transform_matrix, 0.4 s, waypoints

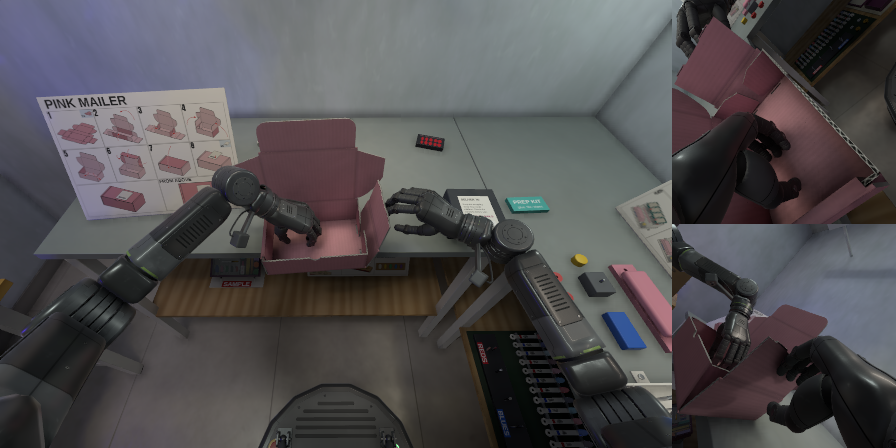R 481 -131 885, 39 68 -62, 26 57 78, 36, tips 15 21 124, 21 72 126, 4 73 125, -13 73 122, -27 75 109. L 484 92 800, 14 5 -99, 1 100 5, 37, tips 15 -21 124, 21 -75 126, 4 -72 125, -12 -72 121, -27 -75 109. Base. Head 0 50. Camera 86 -1 1378, 61 0 -79, 0 -100 0
right matrix: -0.886 0.257 0.387 0.481 0.462 0.571 0.678 -0.131 -0.047 0.779 -0.625 0.885; gripper: 0.036; thumb: 0.015 0.021 0.124; index: 0.021 0.072 0.126; middle: 0.004 0.073 0.125; ring: -0.013 0.073 0.122; little: -0.027 0.075 0.109
left matrix: -0.990 0.010 0.142 0.484 0.017 0.999 0.047 0.092 -0.142 0.048 -0.989 0.800; gripper: 0.037; thumb: 0.015 -0.021 0.124; index: 0.021 -0.075 0.126; middle: 0.004 -0.072 0.125; ring: -0.012 -0.072 0.121; little: -0.027 -0.075 0.109
base: 0.000 0.000 0.000
head: -0.002 0.871

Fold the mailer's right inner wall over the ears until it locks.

right matrix: -0.958 0.159 0.239 0.481 0.284 0.645 0.709 -0.076 -0.041 0.747 -0.664 0.885; thumb: 0.015 0.022 0.124; index: 0.021 0.072 0.125; middle: 0.004 0.072 0.125
left matrix: -0.990 0.008 0.138 0.482 0.019 0.997 0.074 0.095 -0.137 0.076 -0.988 0.792; gripper: 0.038; index: 0.021 -0.073 0.126; ring: -0.012 -0.073 0.121; little: -0.027 -0.074 0.109
base: 0.001 0.000 0.000
head: -0.005 0.870
